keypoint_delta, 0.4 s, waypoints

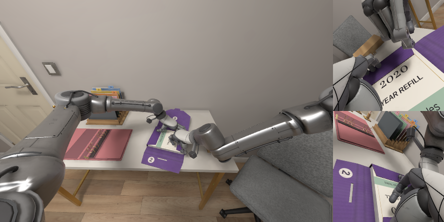R 56 502 367, -9 99 9, -70 -12 71, 25, tips 15 23 122, 17 79 124, 6 47 80, -11 43 71. L 25 543 488, 0 100 1, -96 -1 27, 104, tips 6 39 115, 25 -142 112, 7 -144 112, -11 -143 108. Base. Camera 555, 0 58 82, 100 0 0

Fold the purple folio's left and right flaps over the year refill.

R483499466489500512515497519t500500500i500500500m500499500r500500500 L500505500498500500498502500t500501500i499500500m499506504r500500500
